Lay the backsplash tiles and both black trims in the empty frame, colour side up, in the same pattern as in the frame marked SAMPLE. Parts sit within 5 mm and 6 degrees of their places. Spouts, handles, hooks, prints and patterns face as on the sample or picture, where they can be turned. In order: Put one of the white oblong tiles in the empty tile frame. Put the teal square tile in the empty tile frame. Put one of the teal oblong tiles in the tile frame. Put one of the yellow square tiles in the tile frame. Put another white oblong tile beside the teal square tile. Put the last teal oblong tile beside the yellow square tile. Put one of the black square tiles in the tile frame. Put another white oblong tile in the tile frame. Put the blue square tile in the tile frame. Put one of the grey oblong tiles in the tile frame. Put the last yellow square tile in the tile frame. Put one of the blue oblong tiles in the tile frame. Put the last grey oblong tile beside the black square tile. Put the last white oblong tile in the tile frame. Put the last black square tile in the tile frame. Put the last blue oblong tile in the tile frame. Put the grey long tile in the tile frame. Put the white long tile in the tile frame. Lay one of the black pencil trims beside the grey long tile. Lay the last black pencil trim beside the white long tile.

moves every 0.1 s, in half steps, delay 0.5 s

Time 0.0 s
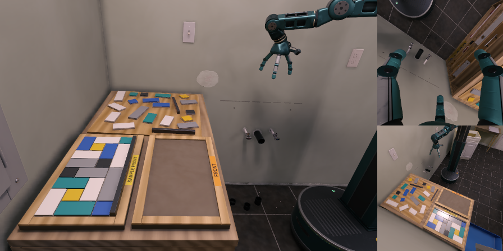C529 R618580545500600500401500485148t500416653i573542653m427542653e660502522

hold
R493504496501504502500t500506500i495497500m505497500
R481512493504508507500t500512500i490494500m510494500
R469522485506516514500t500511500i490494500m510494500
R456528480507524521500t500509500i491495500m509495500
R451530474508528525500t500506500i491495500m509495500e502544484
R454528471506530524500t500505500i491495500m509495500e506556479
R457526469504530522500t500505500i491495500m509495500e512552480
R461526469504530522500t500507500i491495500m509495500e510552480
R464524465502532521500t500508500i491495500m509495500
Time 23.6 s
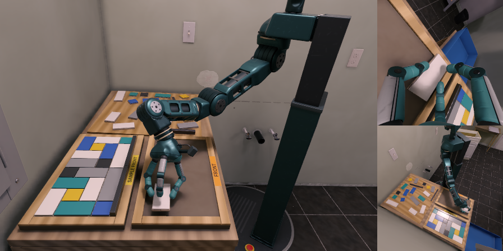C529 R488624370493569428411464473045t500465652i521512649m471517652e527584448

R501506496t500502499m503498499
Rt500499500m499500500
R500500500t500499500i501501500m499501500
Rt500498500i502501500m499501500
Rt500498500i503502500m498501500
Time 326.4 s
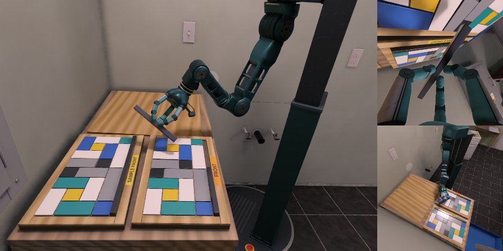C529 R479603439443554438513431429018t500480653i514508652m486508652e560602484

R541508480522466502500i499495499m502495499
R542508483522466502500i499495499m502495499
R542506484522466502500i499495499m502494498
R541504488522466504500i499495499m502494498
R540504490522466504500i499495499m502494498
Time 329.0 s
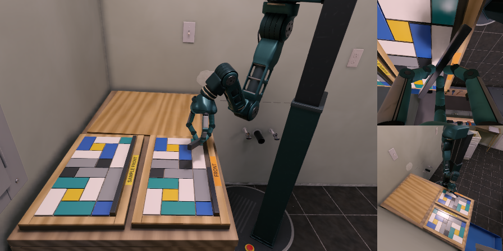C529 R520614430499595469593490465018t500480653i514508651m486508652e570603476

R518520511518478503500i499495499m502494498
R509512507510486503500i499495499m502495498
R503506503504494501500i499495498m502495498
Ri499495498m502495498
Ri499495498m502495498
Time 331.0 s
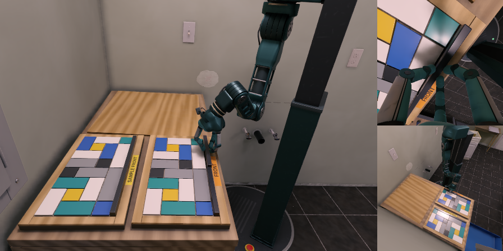C529 R528628436500600501600500503018t500480653i514508652m486508652e578606481

Ri501501500m499500500
R500500500t500499500i502501500m498501500
Rt500499500i502501500m498501500
Rt500498499i503502500m497502500
Rt500498499
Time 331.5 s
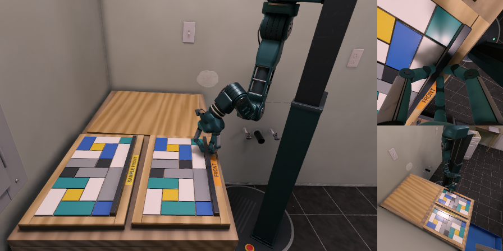C529 R527629435500600500600500503018t500480653i514508651m486508651e578606482

Rm498501500
Ri502501500m498501500
Rt500501501i502501501m498501501
Rt500501500m498501501
hold
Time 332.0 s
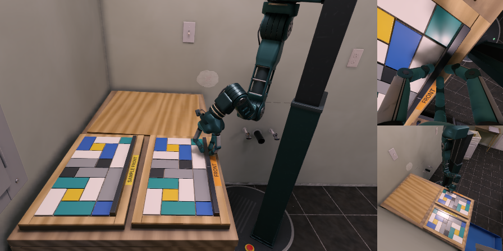C529 R527630435500600500600500503025t500477653i517510652m483510652e578606482

R499498502
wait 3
R500494500
R500488500
R500476500
R499468504t500497500i503502500m497502500
R495470528500504500500t500492500i508504500m492504500
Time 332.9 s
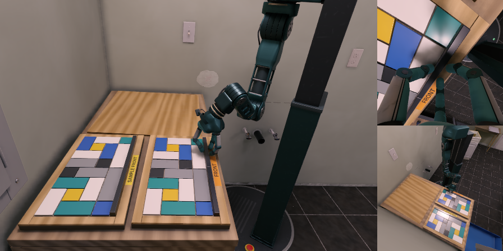C529 R527630436500600500600500503029t500477652i520511652m481511653e578606482

R488480559501510498500t500487500i512507500m488507500
R482484588501516498500t500484500i514508500m485508500
R477482606500520500500
R477482614500520500500
R477482614502520501500
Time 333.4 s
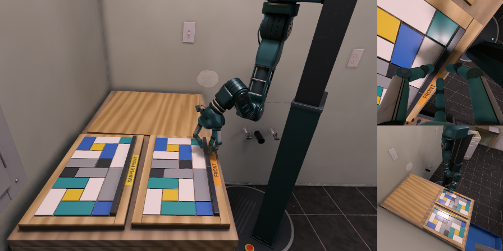C529 R527624436500600500600500503032t500475652i521512652m479512653e577605480

R478482612502520501500
R478482612502522501500
R477480614502520501500
R476480610502520501500
R480484590502516501500
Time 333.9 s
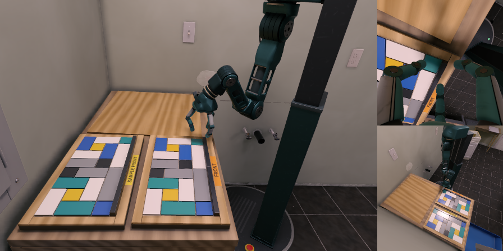C529 R522620458500600500599500489066t500458652i535520652m464521653e577606487

R486490567502512501500
R492494535502506501500
hold
R500500500
hold
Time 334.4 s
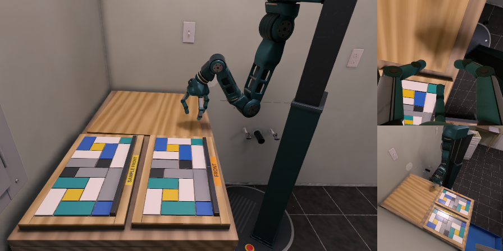C529 R516615489500600500595500470068t500458652i536521652m463521653e575607493

hold
hold
hold
hold
hold
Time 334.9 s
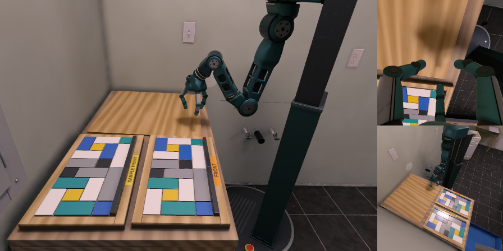C529 R514614495500600500594500467068t500458652i536521652m463521653e573606495

hold
hold
hold
hold
hold
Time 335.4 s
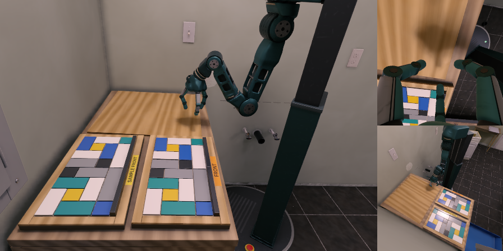C529 R514614495500600501594500467068t500458652i536521652m463521653e573606495

hold
hold
hold
hold
hold
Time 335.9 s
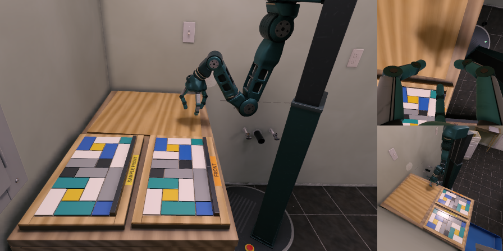C529 R514614495500600501594500467068t500458652i536521652m463521653e573606495

done
